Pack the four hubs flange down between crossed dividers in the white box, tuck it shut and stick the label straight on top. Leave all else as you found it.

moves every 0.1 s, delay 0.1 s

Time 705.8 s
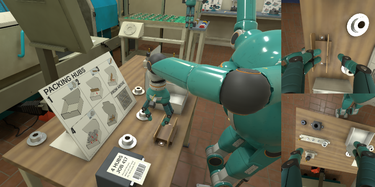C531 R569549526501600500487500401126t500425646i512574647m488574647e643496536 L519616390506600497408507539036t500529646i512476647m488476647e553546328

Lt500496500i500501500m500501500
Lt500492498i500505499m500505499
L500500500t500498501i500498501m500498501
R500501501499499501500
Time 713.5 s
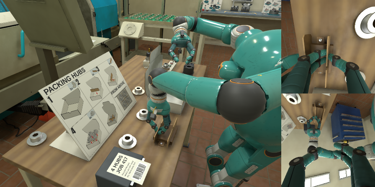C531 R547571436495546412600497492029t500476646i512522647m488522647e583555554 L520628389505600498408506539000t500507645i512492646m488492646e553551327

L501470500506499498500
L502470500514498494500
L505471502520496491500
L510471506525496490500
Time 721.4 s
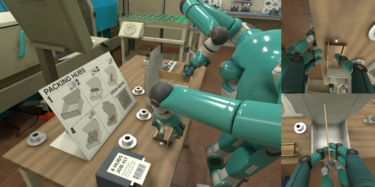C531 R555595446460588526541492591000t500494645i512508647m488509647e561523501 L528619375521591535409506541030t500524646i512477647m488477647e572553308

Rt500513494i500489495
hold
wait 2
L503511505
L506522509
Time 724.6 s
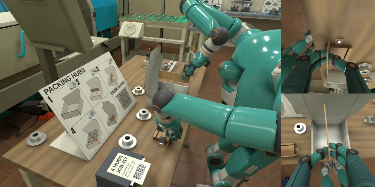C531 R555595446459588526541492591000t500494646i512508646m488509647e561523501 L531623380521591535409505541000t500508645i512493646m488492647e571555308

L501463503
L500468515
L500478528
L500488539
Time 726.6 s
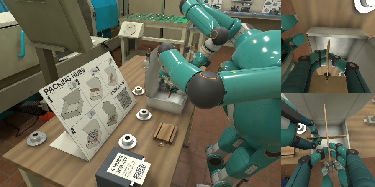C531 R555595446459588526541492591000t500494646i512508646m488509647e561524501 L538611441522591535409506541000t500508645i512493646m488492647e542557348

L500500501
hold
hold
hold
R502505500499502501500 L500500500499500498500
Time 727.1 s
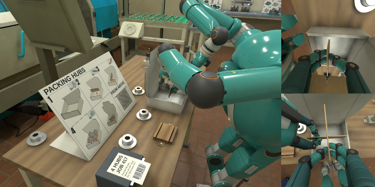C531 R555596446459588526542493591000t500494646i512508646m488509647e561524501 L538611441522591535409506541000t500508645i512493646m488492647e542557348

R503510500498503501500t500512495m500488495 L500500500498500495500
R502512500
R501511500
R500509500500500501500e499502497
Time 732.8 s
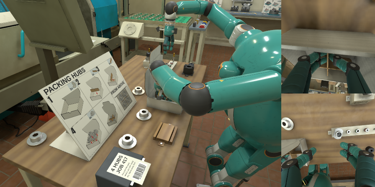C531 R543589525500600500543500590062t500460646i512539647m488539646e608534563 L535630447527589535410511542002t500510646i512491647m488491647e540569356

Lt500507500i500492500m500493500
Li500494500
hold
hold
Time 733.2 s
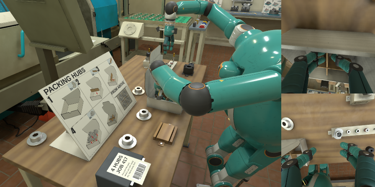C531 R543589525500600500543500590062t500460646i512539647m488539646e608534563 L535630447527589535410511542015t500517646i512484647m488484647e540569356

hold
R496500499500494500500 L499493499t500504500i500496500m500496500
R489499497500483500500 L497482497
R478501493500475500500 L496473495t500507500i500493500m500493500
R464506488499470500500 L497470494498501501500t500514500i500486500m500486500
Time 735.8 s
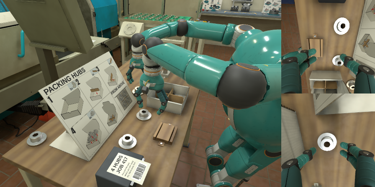C531 R498624479500600500408500539062t500460646i512539647m488539646e559557522 L511604393500600500408500540061t500540646i512461647m488461647e552544331

R501522500
R500513500
R500505500
hold
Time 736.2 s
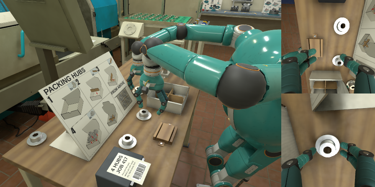C531 R499631479500600500408500539062t500460646i512539647m488539646e559560522 L511604393500600500408500540061t500540646i512461647m488461647e552544331

Rt500504500i500496500m500496500
Rt500505500i500495500m500495500
Rt500505500i500495500m500495500
Rt500505500i500495500m500495500
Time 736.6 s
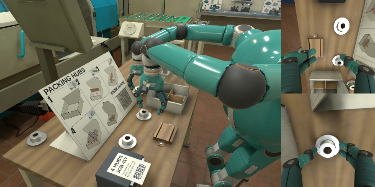C531 R499631479500600500408500539054t500464646i512535647m488535646e559560522 L511604393500600500408500540061t500540646i512461647m488461647e552544331

Rt500505500i500495500m500495500
Rt500505500i500495500m500495500
Rt500505500i500495500m500495500
Rt500502500i500495500m500495500
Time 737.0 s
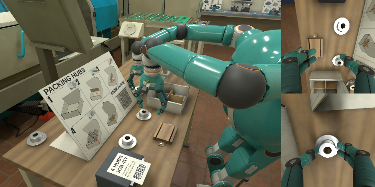C531 R499631479500600500408500539043t500470646i512529647m488529647e559560522 L511604393500600500408500540061t500540646i512461647m488461647e552544331

Rt500499500i500495500m500495500
Rt500499500i500495500m500495500
Ri500499500m500495500
Rm500495500
Rt500507498i500495498m500497499
Rt500519495i500486496m500489496
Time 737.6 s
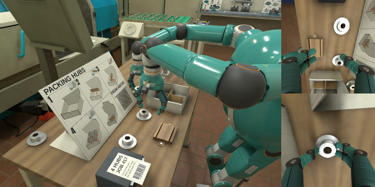C531 R499631479500600500408500539039t500469646i512525647m488524647e559560522 L511604393500600500408500540061t500540646i512461647m488461647e552544331

Rt500529490i500478493m500480493
Rt500530488i500477492m500478492
Rt500530487i500476491m500477491
R500499500
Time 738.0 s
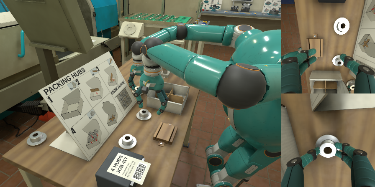C531 R499631479500600500408500539034t500472645i512524646m488523646e559560522 L511604393500600500408500540061t500540646i512461647m488461647e552544331

Rt500524492i500480494m500481494
Rt500520493i500482495m500483495
hold
R500497500
R499485500
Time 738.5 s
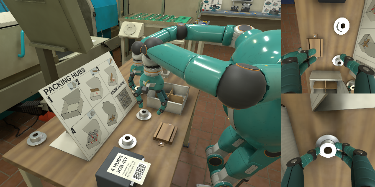C531 R499630479500600500408500539035t500472645i512524647m488524646e559560522 L511604393500600500408500540061t500540646i512461647m488461647e552544331

R498470500500498500500
R496455502501495499500t500522493i500481494m500482494
R495446504503493498500t500525491i500478493m500479493
R494442504503493499500t500528489i500476491m500477491
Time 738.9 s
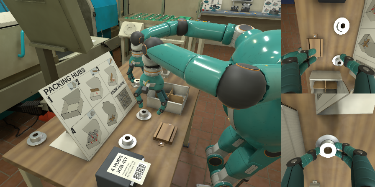C531 R497609481501600503405500532034t500472645i512524647m488523646e558551520 L511604393500600500408500540061t500540646i512461647m488461647e552544331

R496441502503493499500t500529488i500475491m500476491
R499441500503493499500
R502442496502494498500
R507443492502494498500
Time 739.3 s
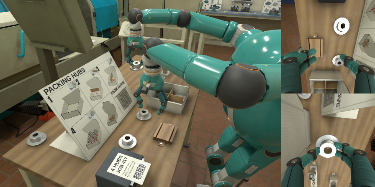C531 R496586480503600506403501524034t500472645i512524647m488523646e559538514 L511604393500600500408500540061t500540646i512461647m488461647e552544331

R511444488502494499500
R517446484501493499500e510465486
R524450480501493499500e514460488
R531458476501492499500e517463493
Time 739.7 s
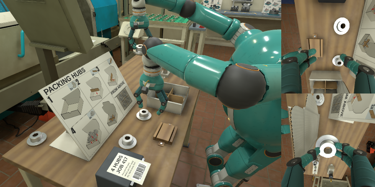C531 R503562474503600509401502513034t500472645i512524647m488523646e562523508 L511604393500600500408500540061t500540646i512461647m488461647e552544331

R536467472500492499500e517467496
R542479470500492499500e516475503
R547492471500492499500e512485509
R547508475499491499500e508494514
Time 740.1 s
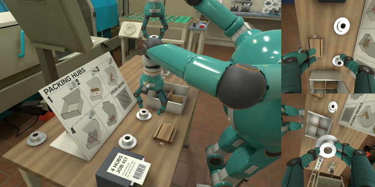C531 R522553461503599510400503501034t500472645i512524647m488523646e569512509 L511604393500600500408500540061t500540646i512461647m488461647e552544331

R547521479498491499500e506499517
R543535486498492499500e503506520
R537543492498493499500e500510518
R532549498498493499500
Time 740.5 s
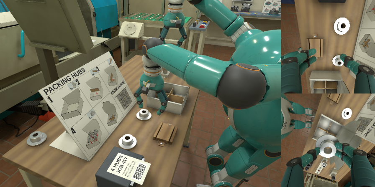C531 R541567454502600508401503488034t500472645i512524647m488523646e571513517 L511604393500600500408500540061t500540646i512461647m488461647e552544331

R527552503498493500500e494524520
R521553507497493500500e494527521
R517554510497493500500e496526520
R513555514497492500500e498526520
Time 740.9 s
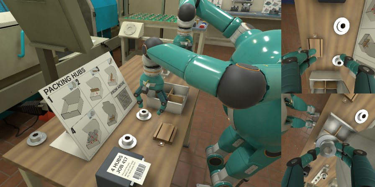C531 R551591457501600505403503477034t500472645i512524647m488523646e569524526 L511604393500600500408500540061t500540646i512461647m488461647e552544330

R510553515497492500500
R507546514497492501500
R503535511496492501500
R501518506498495501500
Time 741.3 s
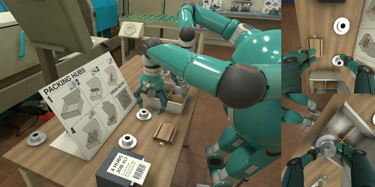C531 R554611463500600500406500465034t500472645i512524647m488523646e569535534 L511604393500600500408500540061t500540646i512461647m488461647e552544331

R501505502
R500499500500500500500
hold
hold
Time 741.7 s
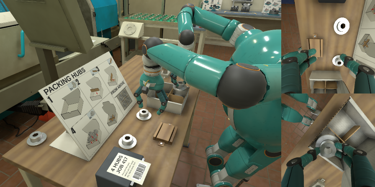C531 R555612463500600500407500463034t500472645i512524647m488523646e569536535 L511604393500600500408500540061t500540646i512461647m488461647e552544331

hold
hold
R500508500
R499517500
R500521500
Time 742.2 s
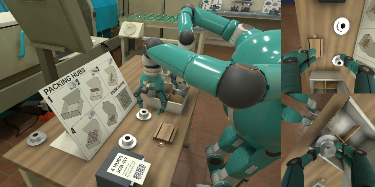C531 R554615463500600500407500463034t500472645i512524647m488523646e568538534 L511604393500600500408500540061t500540646i512461647m488461647e552544331

R500520500
R500518500
R500516500e497506498
R500514500
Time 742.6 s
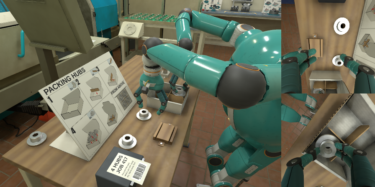C531 R554624463500600499407500463034t500472645i512524647m488523646e567543533 L511604393500600500408500540061t500540646i512461647m488461647e552544331

R499511500
R500510500
R500509500
R500505500
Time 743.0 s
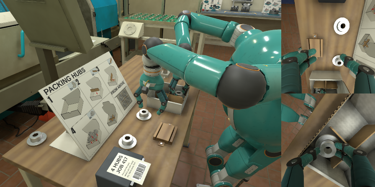C531 R554629463500600499407500463034t500472645i512524647m488523646e566546533 L511604393500600500408500540061t500540646i512461647m488461647e552544331

hold
R500500500
hold
hold
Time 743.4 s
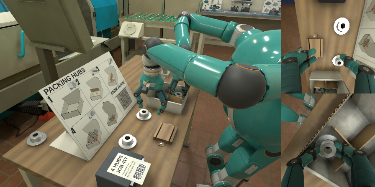C531 R554630463500600499407500463034t500472645i512524647m488523646e566546533 L511604393500600500408500540061t500540646i512461647m488461647e552544331

Rt500522493i500481494m500482494
Rt500508498i500493498m500494498
Rt500499500i500501500m500501500
Rt500498500i500502500m500502500
Rt500497500i500503500m500503500
Rm500503500
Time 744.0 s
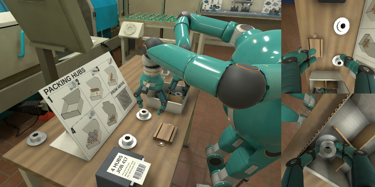C531 R554630463500600499407500463039t500470645i512526647m488525647e566546533 L511604393500600500408500540061t500540646i512461647m488461647e552544331

Ri500502500
Ri500503500m500503500
R500498500t500501500m500503500 L500499501500499500500
R500487500 L499496507502490499500
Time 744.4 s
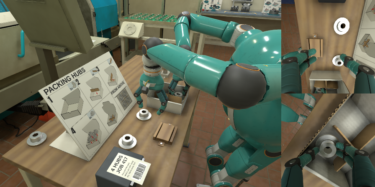C531 R554630463500600499407500463044t500468645i512529647m488528647e566546533 L511604393500600500408500540061t500540646i512461647m488461647e552544331

R500475501t500504500i500495500m500495500 L497495517503480499500
R500469502500501500500t500505500m500495500 L493502531504474500500
R501467505500504500500i500495500m500495500 L491513543505471501500
R500465519500509499500t500505500i500495500m500495500e519478516 L490522548505470501500
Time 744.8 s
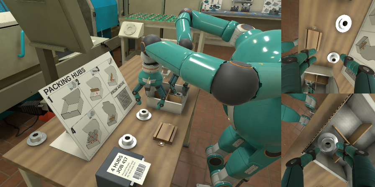C531 R554619464500600499406499465037t500472645i512526647m488526647e569539535 L509604403499600505400499509061t500540646i512461647m488461647e547546338

R500466536501514499500t500505500i500495500m500495500e531478529 L491526546505471502500
R500471547501517499500t500502500i500499500m500499500e539484537 L493528535504473503500
R499477552500517500500t500507498i500494498m500494498e543490536 L496528522503477502500
R496480554500516500500t500502500i500499500m500499500 L499519510503486501500
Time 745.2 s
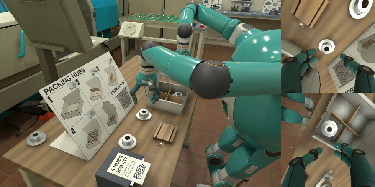C531 R554605480500600500401500486028t500477645i512522647m488522647e586531550 L505616421494599510406497467061t500540646i512461647m488461647e542552349

R492480553501514500500t500506499i500494499m500495499 L499504502
R489482553501514499500t500511496i500491497m500491497
R486483553501515499500t500498501i500501501m500501501
R484482553501516500500i500504501
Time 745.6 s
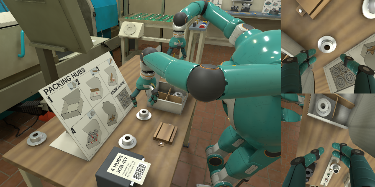C531 R550597504501600500400501509012t500486643i512514645m488515644e602532560 L505619422492599511408497460061t500540646i512461647m488461647e542552349

R483482549500516501500i500506502m500506502
R485486540500517501500e513498503
R489491528501517500500e506496500
R494495514501511500500
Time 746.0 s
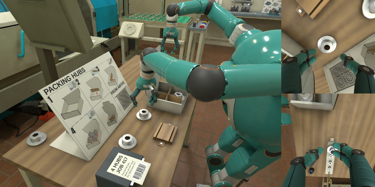C531 R544590524500600499406500534025t500479646i512520647m488520647e608531562 L505618422492599511408497460061t500540646i512461647m488461647e542552349

hold
hold
hold
hold
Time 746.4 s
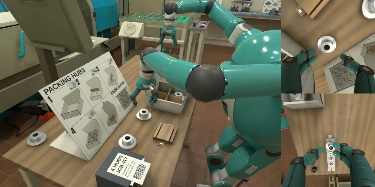C531 R543589526500600500408500540025t500479646i512520647m488520647e608531562 L505619422492599511408497460061t500540646i512461647m488461647e542552349

R500500500
hold
hold
L502510500
L503519500499499500500
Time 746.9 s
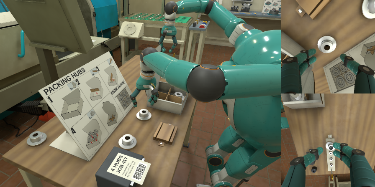C531 R543589526500600500408500540025t500479646i512520647m488520647e608531562 L505620422492599511408497460061t500540646i512461647m488461647e542553349

L503521499
L501519500500500501500
L501518500
L500516500
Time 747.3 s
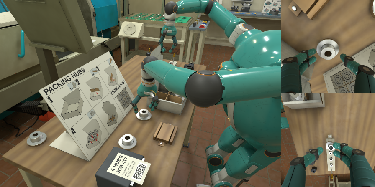C531 R543589526500600500408500540025t500479646i512520647m488520647e608531562 L506629422491599510409496460061t500540646i512461647m488461647e541558349

L500510500
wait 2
Lt500496500i500504500m500504500
Lt500495500i500505500m500505500
Lt500495500i500505500m500505500
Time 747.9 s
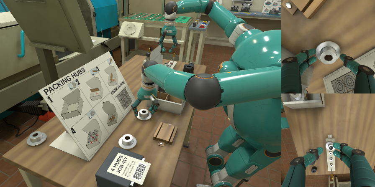C531 R543589526500600500408500540025t500479646i512520647m488520647e608531562 L506632422491599510409496460058t500538646i512463647m488463647e541559350

Lt500495500i500505500m500505500
Lt500495500i500505500m500505500
Lt500494500i500505500m500506500
Lt500494500i500505500m500506500
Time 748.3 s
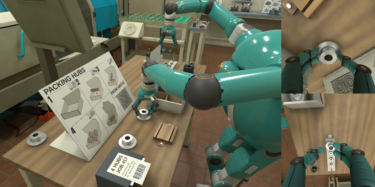C531 R543589526500600500408500540025t500479646i512520647m488520647e608531562 L506632422491599510409496460045t500531646i512469647m488469647e541559350

Lt500494500i500505500m500506500
Lt500500499i500505500m500506500
Li500505500m500501500
Li500502500
Lt500486497i500507498m500509497
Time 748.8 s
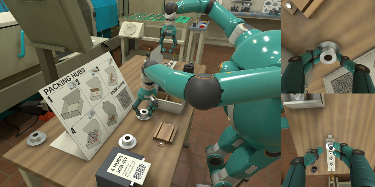C531 R543589526500600500408500540025t500479646i512520647m488520647e608531562 L506632422491599510409496460039t500530645i512475647m488473647e541559349

Lt500474492i500514495m500518494
Lt500474491i500516494m500519494
Lt500478492i500515495m500518494
hold
Lt500479493
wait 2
L500486500501500499500t500477492i500516495m500519494
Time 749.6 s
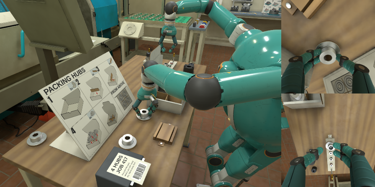C531 R543589526500600500408500540025t500479646i512520647m488520647e608531562 L506632422491599510409496460035t500527645i512475646m488474647e541559350

L502472500504500499500i500517495
L511463497510500498500t500475490i500518494m500521493e509483477
L523462496514500496500t500474490i500519494m500522493
L534470504512500496500t500471488i500522493m500524492
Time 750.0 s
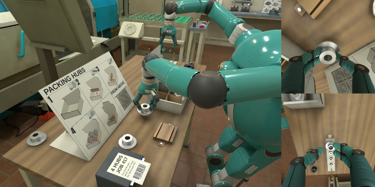C531 R543589526500600500408500540025t500479646i512520647m488520647e608531562 L509620422494598520409502459034t500527645i512475646m488474647e545553341

L541480516508500498500i500522492m500524491
L533488532502500499500
L521491545497500500500
L511494548493500501500
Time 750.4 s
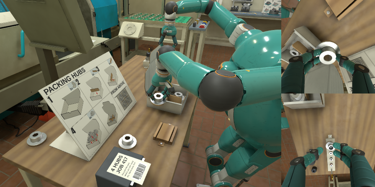C531 R543589526500600500408500540025t500479646i512520647m488520647e608531562 L525611435496596528409508460034t500526645i512476646m488474647e543550346

L505497544491500502500
L501503537490500503500
L500507529489500503500
L500505516493500502500
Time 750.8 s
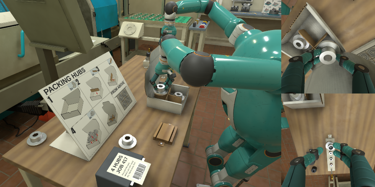C531 R543589526500600500408500540025t500479646i512520647m488520647e608531562 L526612451492599513409498459034t500526645i512476646m488474647e538548370

L500501505
Le501496501
hold
hold
